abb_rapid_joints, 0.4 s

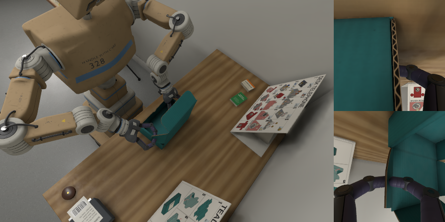R joints 102 46 -99 115 -34 -26 27, 537 -137 988, 70 48 -53, -55 84 3, 0, tips 0 -9 129, 0 7 131. L joints 106 2 -119 101 -67 -31 101, 497 98 853, 64 1 -76, -3 100 0, 4, tips 0 12 130, 0 -8 130. Torso joints 428. Base. Camera 694 -359 1755, -24 40 -88, 76 64 8
T_ROB_R: MoveAbsJ [102.1,46.2,-99.4,115.3,-34.3,-25.7,26.7], vmax, fine, tool0;
T_ROB_R: g_MoveTo 0.0;
T_ROB_R: Set_thumb [0.0,-9.4,129.4];
T_ROB_R: Set_index [0.0,6.6,130.6];
T_ROB_L: MoveAbsJ [106.4,1.7,-119.0,101.4,-66.6,-31.3,101.5], vmax, fine, tool0;
T_ROB_L: g_MoveTo 3.8;
T_ROB_L: Set_thumb [0.0,12.5,129.9];
T_ROB_L: Set_index [0.0,-7.9,130.3];
Set_torso [428.3];
Set_base [0.0,0.0,0.0];

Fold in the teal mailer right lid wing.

T_ROB_R: MoveAbsJ [106.9,32.6,-100.5,119.8,-54.1,-43.1,58.3], vmax, fine, tool0;
T_ROB_R: g_MoveTo 0.3;
T_ROB_R: Set_thumb [0.0,4.3,119.4];
T_ROB_R: Set_index [0.0,-17.3,111.6];
T_ROB_L: MoveAbsJ [105.3,0.5,-120.2,101.3,-67.0,-34.2,103.3], vmax, fine, tool0;
T_ROB_L: g_MoveTo 0.0;
T_ROB_L: Set_thumb [0.0,-3.0,119.6];
T_ROB_L: Set_index [0.0,13.7,113.7];
